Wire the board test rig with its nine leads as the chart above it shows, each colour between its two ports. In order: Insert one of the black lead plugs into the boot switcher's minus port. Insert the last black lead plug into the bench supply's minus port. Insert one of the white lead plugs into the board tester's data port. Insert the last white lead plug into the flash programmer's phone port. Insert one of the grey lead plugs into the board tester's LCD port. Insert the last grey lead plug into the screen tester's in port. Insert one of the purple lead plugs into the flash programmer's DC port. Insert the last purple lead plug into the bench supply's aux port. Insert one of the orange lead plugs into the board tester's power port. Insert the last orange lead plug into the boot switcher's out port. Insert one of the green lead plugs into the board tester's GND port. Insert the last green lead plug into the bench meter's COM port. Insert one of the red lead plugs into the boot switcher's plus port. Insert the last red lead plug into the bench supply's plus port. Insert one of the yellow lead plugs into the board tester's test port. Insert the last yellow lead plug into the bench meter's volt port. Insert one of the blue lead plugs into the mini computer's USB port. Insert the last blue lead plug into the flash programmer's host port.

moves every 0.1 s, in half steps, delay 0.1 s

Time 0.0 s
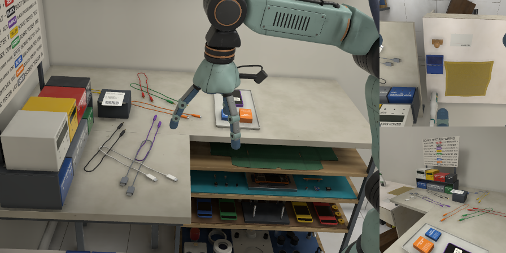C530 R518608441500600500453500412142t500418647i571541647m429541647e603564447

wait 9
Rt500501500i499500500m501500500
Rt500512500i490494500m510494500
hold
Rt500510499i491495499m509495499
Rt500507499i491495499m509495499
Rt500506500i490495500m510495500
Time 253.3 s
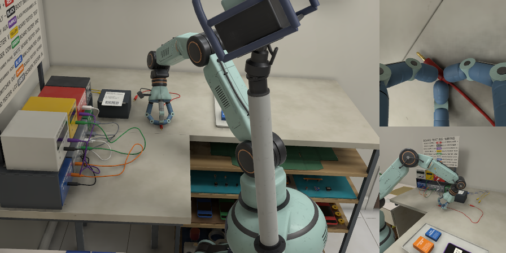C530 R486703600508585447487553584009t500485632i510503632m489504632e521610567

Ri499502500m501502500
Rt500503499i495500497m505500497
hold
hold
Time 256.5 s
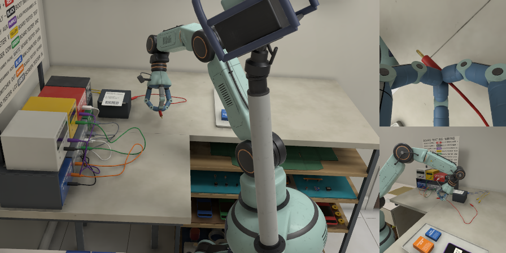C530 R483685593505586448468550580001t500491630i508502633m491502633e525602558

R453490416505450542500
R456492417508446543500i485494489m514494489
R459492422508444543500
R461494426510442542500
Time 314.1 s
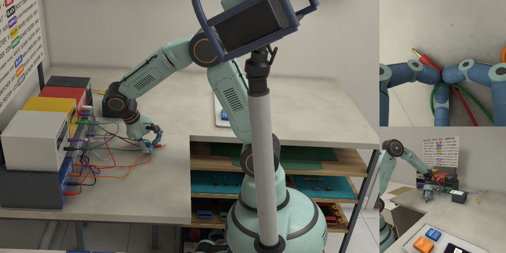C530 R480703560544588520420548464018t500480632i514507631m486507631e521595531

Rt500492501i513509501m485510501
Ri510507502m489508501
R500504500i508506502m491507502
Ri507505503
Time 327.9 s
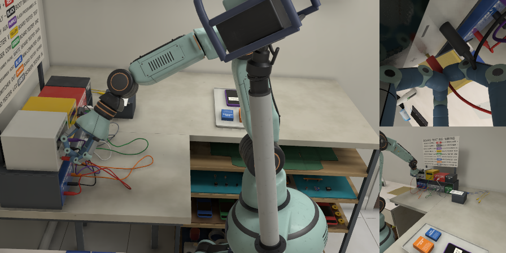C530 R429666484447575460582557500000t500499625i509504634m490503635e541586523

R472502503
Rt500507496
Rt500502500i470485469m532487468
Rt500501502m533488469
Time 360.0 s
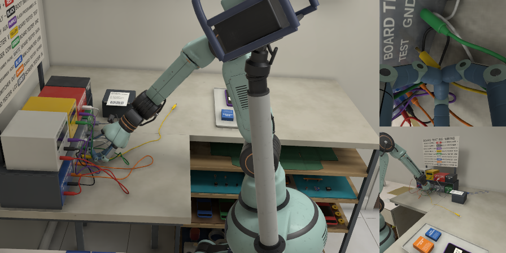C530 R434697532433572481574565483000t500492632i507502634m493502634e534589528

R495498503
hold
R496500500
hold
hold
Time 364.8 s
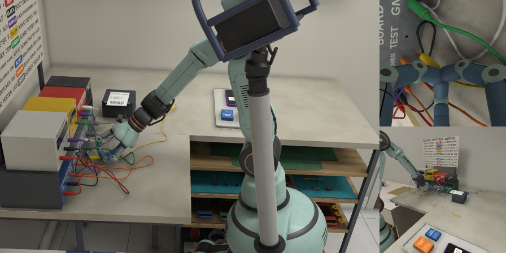C530 R441697533433572481574565483000t500491633i507501635m493502635e539587527

R502494499499506503500i487495490m513495490
R504486498498516505500t500508494m514494489
R499484498500518504500i486495489m514494488
R488488499500516504500t500509494i485494488m515494488
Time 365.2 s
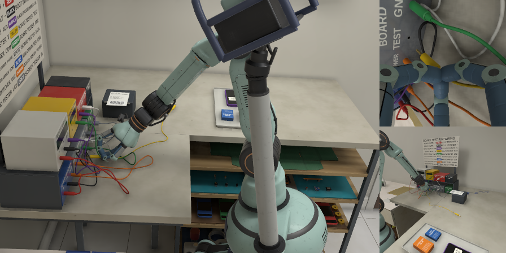C530 R442695533430570486571566477000t500491633i507501635m494501635e542586526

R482494500499510503500t500509493i484494487m516493487
R479502499t500510493i484493487m516493486
R484510499i483493486m517492485
R491516500t500511492m518492485
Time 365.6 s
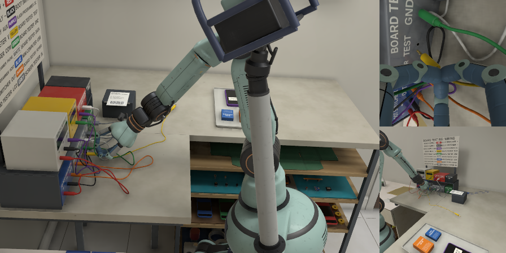C530 R438694533429569490569567473000t500492633i507501635m494502635e539587526

R498512501i482492485m518492484
Rm518492485
Rt500508495i486495490m514494489
Rt500507495i487496491m513495490
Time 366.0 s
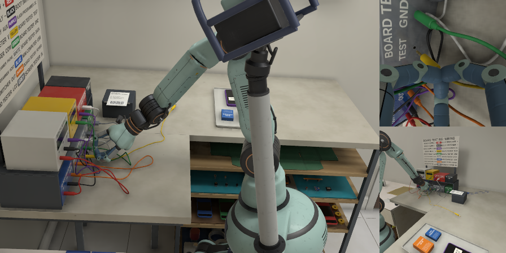C530 R437696533429569490569567473000t500492633i506501635m494502635e538587527

Rt500506496i489496492m512495491
Rt500505496m511496492
Rt500506496
R498500501501502502500t500508494i486495489m514494489
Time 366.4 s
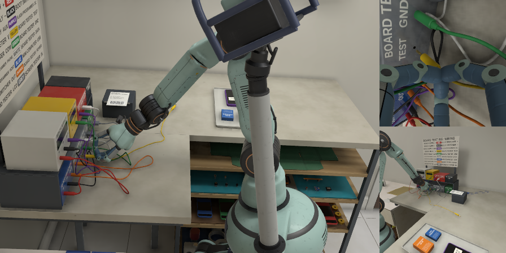C530 R437696533429569490569567473000t500491633i507501635m494502635e538587526

R495498503501506502500t500509493i484494488m516493487
R492500502499506503500t500510492i483493486m517492485
R492502497t500511492i482492485m518492484
R491506496t500512491i481492484m519491483
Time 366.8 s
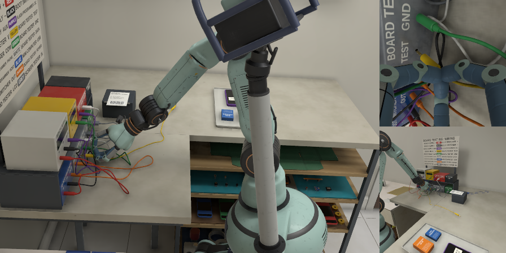C530 R436696533427568492567568471000t500492633i506501635m494502635e537587527

R491506496t500508494i485494489m515494488
R494504496t500507495i487495491m513495490
R495500498t500504497i491497494m509497493
R496498500
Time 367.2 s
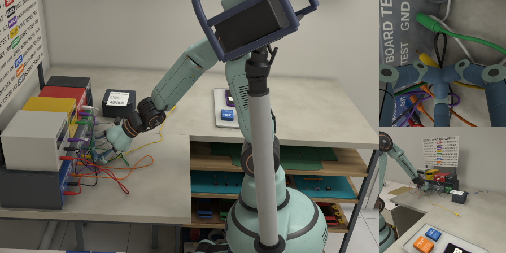C530 R435697532427568492567568471000t500492633i506501635m494502635e535588527

R495498503
R495498503t500505497i490496493m510496493
Rt500505496i489496492m511495492
Rt500506496i488495492m512495491
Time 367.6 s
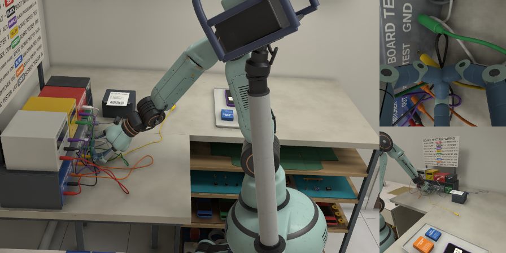C530 R434697532427568492567568471000t500492633i507502635m493502635e536588527

Ri488495491m513494491
Rt500507495i487494490m513494490
R494500501i486494490m514493489
R489500501t500508494i485494489
R484500499i485493488m515493488
R482500500t500509493i484493487m516492487
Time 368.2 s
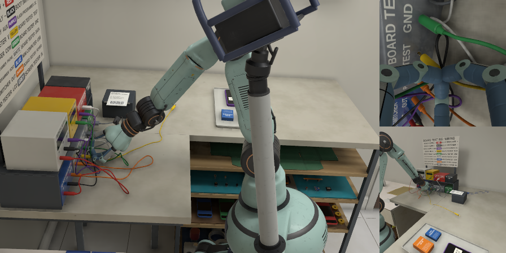C530 R433697533427568492567568471000t500492633i507502635m493502635e535588527

R484498499500500500500m517492486
R479500499t500509493i483492486
R475500499t500509493i482491486m518491485
R473500500t500510492i481490485m518490484
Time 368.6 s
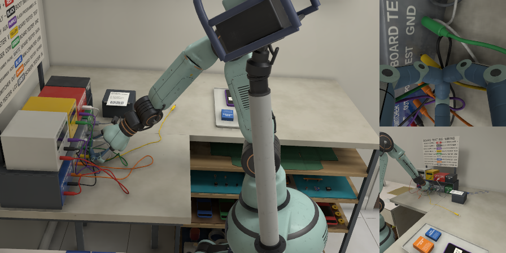C530 R432697533428569493568568471000t500493632i507503634m494504635e534589527

R470500499i480489485m519489484
Ri480489484m520488483
Rt500509492i479488484
Rt500510492i478487483m521487482
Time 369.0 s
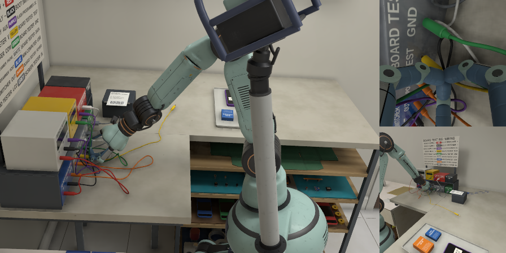C530 R432697533428569493568568471000t500495632i508505634m493505635e533589527

Rt500510491i478487482m521486481
R473500500t500511491i477487481m522486480
R471498501t500511490i477486480m522486479
R471498501t500512490i476486480m523485479
Rt500512489i476486478m524485477
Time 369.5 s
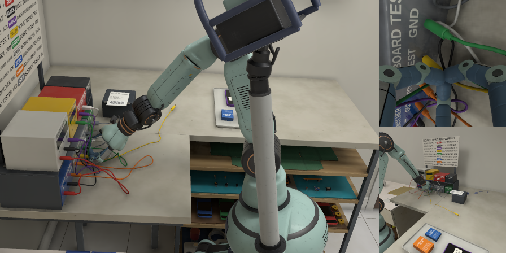C530 R430696533428569493568568471000t500495632i508504634m493505635e533589527

R481502498i475486478
R479506495t500513488i475485477m525485476
R481506494i474485476m525484475
Rt500514487i474485475m525484474
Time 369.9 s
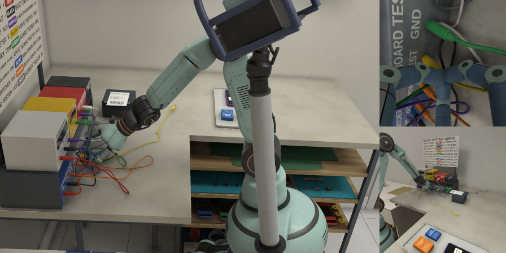C530 R431697533428569493567568471000t500494632i508504634m493505635e533589527

Ri473485474m526484473
R481502498t500515486
Ri472484473m527484472
R479502499t500516486i472484472m527483471
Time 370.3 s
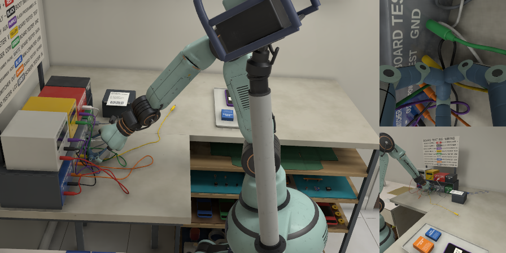C530 R431697533428569493567568471000t500494632i508504634m493505635e533589527

Rt500516485i471483471m528483470
hold
Rt500517484i471483469m529482468
R486502498t500515486i473485473m526484472
R495502498t500504493i485492486m514491485
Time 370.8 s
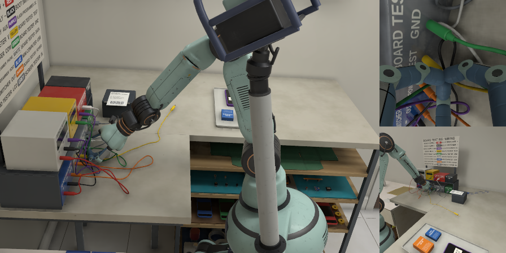C530 R431696533428569493567568471000t500494632i508504634m493505635e533589527

R499502498t500492500i502501496m497501496
Rt500488502i508505499m491505498
R500502500t500489502i509507500m490507499
R506500499t500494501i509508502m491506502
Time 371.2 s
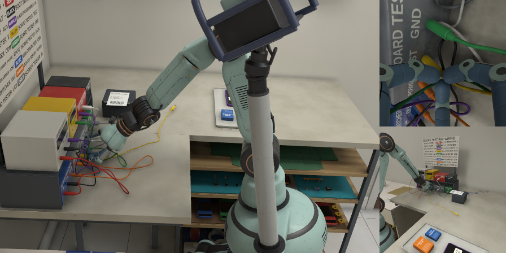C530 R430697533427568492567568471014t500484633i513507632m487507631e533589527

R518492500i504504501m494504501
R533480499i501500500
R553466507504498503500i499499500
R572452520509494504500m501499500
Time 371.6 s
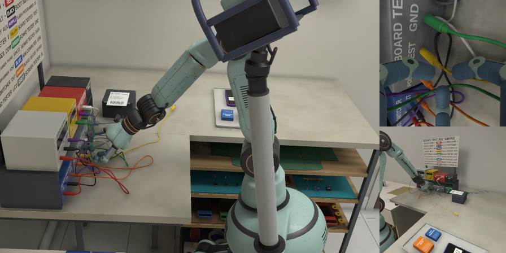C530 R438692533427568493567569472023t500482633i517510632m482511632e542586526

R579446537513492504500m502498500
R577448555518494504500
R575450570522496500500m502499500
R572452578527496496500
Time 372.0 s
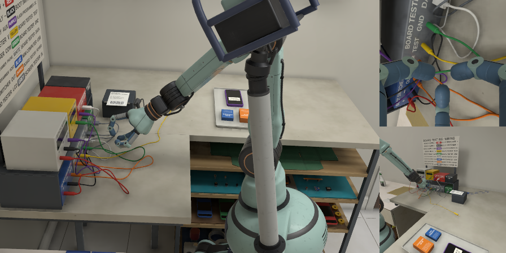C530 R455681544425566498565574485021t500482633i516509633m484509632e562582518

R568460582529498490500
R563472589528498484500
R557482597528498475500
R549494603528498466500
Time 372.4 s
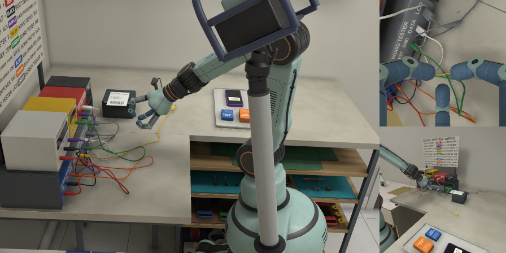C530 R469674564433573510574568501020t500482633i516509633m485509632e567583508

R541504605526496462500
R538512608525496456500
R539516610525496452500
R537516609527498451500
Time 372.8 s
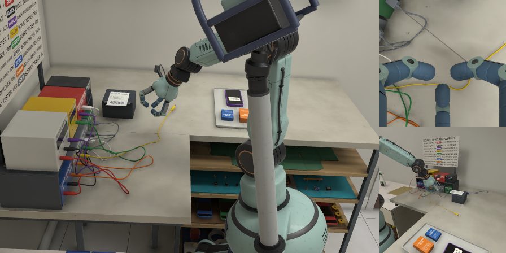C530 R479676587457587522590541515020t500482633i516509633m485509632e558583514

R537516609528498453500
R535516610528498453500
R538516611528500453500
R536516612529502454500
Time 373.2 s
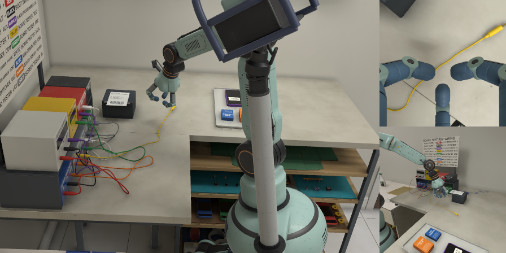C530 R488680611488591539598503521020t500482633i516509633m485509632e546585526

R532520600526504462500
R528524587521502467500
R520530562514500475500
R510538529507500483500
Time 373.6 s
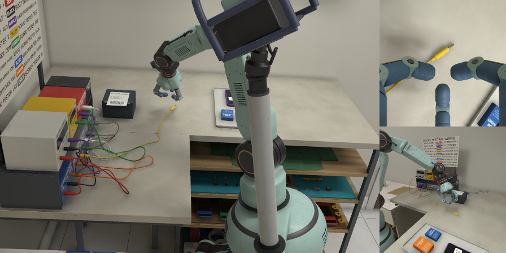C530 R495685630510585551596477519020t500482633i516509633m485509632e537589538

R502530508504500489500
R498514501
R498504501
hold
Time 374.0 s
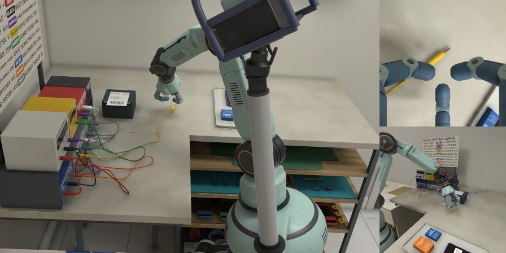C530 R495689631514584553594473518020t500482633i516509633m485509632e534591540

hold
R501522502500504500500
R502542504500508500500
R501548506500508500500
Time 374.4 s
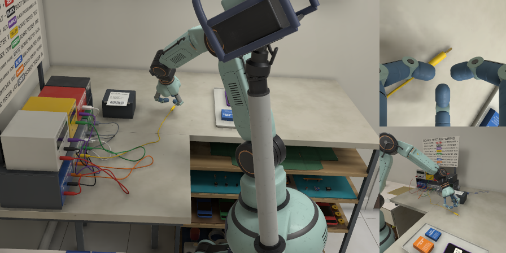C530 R495693631516584552595473515020t500482633i516509633m485509632e532592542

R501544506500506500500
R502536504
R501528502
R502522504
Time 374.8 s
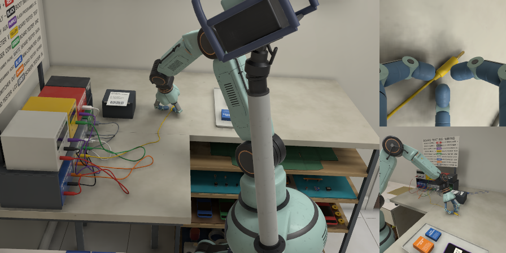C530 R496701632517584552595472513020t500482633i516509633m485509632e528595546

R502520504
R502518504
Rm499499501
R504516503t500498502
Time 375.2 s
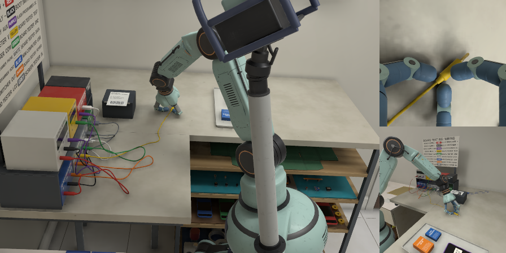C530 R495702632516584551596474513019t500484631i516509633m486510632e528596547

Rm498498501
Rt500503502i496497500m502496501
R504514503t500504501
Ri496497500
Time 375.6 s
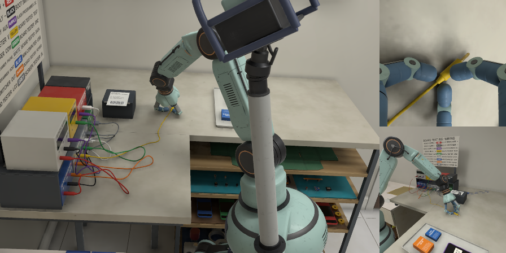C530 R495702632516584551596474513014t500486632i513508633m488510632e528596547

Rt500504500i495498500m503496500
Rt500504501i499500500m503496500
Rt500504501
R502512504t500504500m499499500
